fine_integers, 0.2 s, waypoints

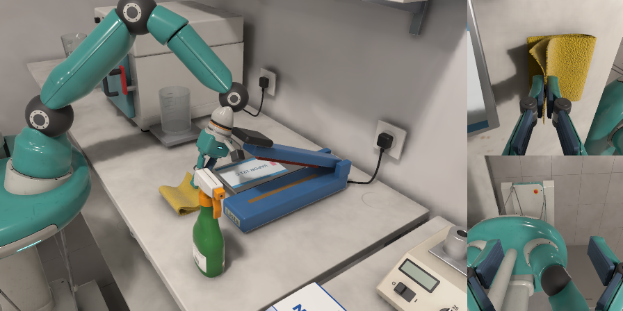R 345 -170 366, 0 0 -100, 0 -100 0, 96. L 320 467 46, 0 -45 -89, 0 -89 45, 3. Camera 1027 89 596, -71 49 -51, 56 83 2
34524,-16987,36552,-31406,15,11,9599,32028,46701,4627,26783,18,36,261

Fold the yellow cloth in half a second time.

34545,-17032,36543,-31414,17,9,9600,32063,47069,4229,26593,29,13,44
